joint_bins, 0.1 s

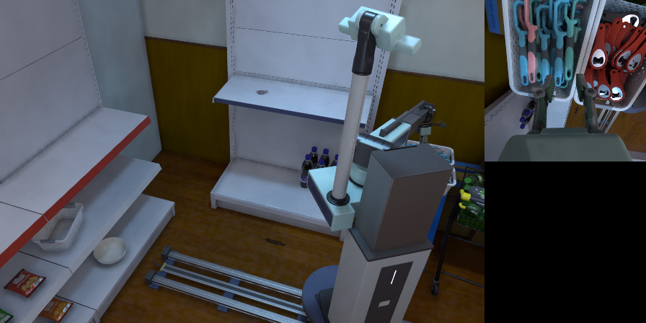R joints 51 79 165 127 -10 -73 61, 498 -616 317, -6 -18 -98, -94 34 0, 39. Torso joints 658. Base. Camera -1096 787 1621, 78 -18 -60, -22 -97 -1

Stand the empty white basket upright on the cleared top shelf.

124 128 119 119 128 130 119 102 128 128 128 128
